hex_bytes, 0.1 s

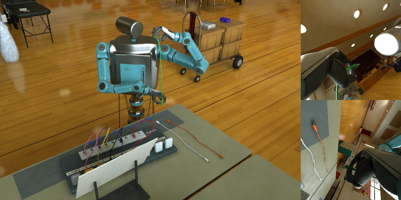R 94 1016 1577, 50 43 -75, 83 0 55, 1, tips 18 34 106, 19 56 108, 7 44 68. L 18 565 1686, -90 44 -6, 44 90 3, 1, tips 19 -35 106, 18 -56 108, 7 -45 62. Base. Camera 1244, 0 53 85, 100 0 0

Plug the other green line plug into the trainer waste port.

800800800800800800FEC800800800800800800800800800800800800800800800FFE8008008008008008008008008008007F2803
